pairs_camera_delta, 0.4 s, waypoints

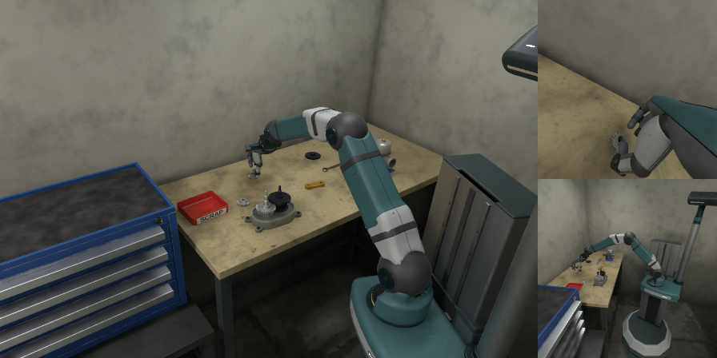R -57 -29 1483, -15 86 49, -32 -51 80, 16, tips 17 25 106, 17 69 108, 6 44 74. Base. Camera 759, 1 -86 -51

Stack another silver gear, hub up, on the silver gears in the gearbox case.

position x=+0 y=+20 z=+14 rotation rx=+0.3 ry=+0.0 rz=+0.1 grip=+1 thumb thumb_x=+0 thumb_y=-1 thumb_z=+0 index index_x=+0 index_y=+0 index_z=+0 middle middle_x=+0 middle_y=+0 middle_z=+0
